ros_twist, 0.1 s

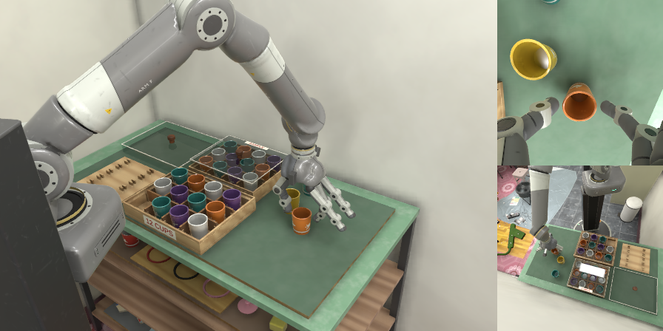R 460 -428 79, 0 -1 -100, -33 -94 1, 64, tips 0 -45 176, 30 125 156, 0 42 178, -30 125 157. Base. Camera -530 -535 835, 83 21 -52, 22 -98 -5

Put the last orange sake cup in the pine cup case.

twist: {linear: {x: 0.000, y: 0.000, z: 0.000}, angular: {x: 0.00, y: 0.00, z: 0.00}}
gripper: {position: 0.048}
thumb: {thumb_x: 0.000, thumb_y: 0.000, thumb_z: 0.000}
index: {index_x: 0.000, index_y: 0.000, index_z: 0.000}
middle: {middle_x: 0.000, middle_y: 0.000, middle_z: 0.000}
ring: {ring_x: 0.000, ring_y: 0.000, ring_z: 0.000}
cmd_vel: {linear: {x: 0.000, y: 0.000}, angular: {z: 0.00}}
